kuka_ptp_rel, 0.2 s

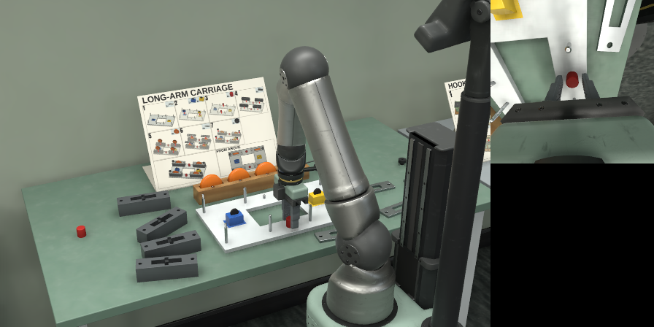R joints 64 23 -34 128 22 35 -115, 14 -385 34, 0 0 -100, -1 100 0, 38. Torso joints 465. Base. Camera 704 950 959, -35 -82 -45, -92 40 -3

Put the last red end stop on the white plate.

PTP_REL {A1 -4.58, A2 -3.40, A3 -3.70, A4 -1.01, A5 -3.06, A6 3.42, A7 1.84}
